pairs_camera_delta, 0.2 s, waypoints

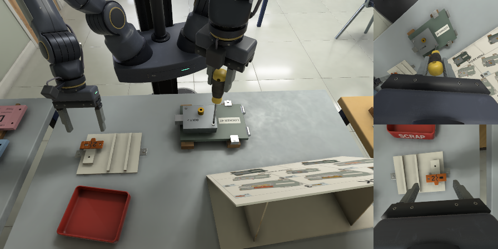R -298 8 614, 3 86 51, -100 3 0, 88. L 78 -100 492, 3 56 83, 81 47 -34, 33. Base. Camera 582, -2 -58 -82

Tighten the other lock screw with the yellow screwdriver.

R: position x=+0 y=+0 z=+0 | L: position x=+1 y=+0 z=+0 rotation rx=-0.4 ry=-17.6 rz=-24.8 grip=-10 | base forward=+0 left=+0 turn_left=+0.0
